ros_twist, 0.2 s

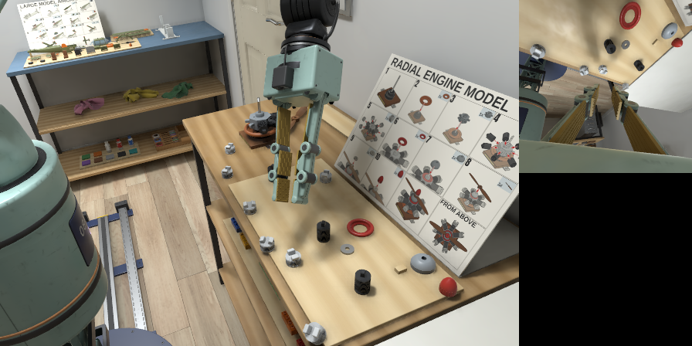R 524 -217 945, -38 -48 -79, 44 -85 30, 33. Camera 292 -753 1353, 26 80 -53, 93 -36 -9

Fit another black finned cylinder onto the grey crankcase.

twist: {linear: {x: 0.027, y: -0.130, z: -0.017}, angular: {x: -0.08, y: 0.29, z: -0.98}}
gripper: {position: 0.033}
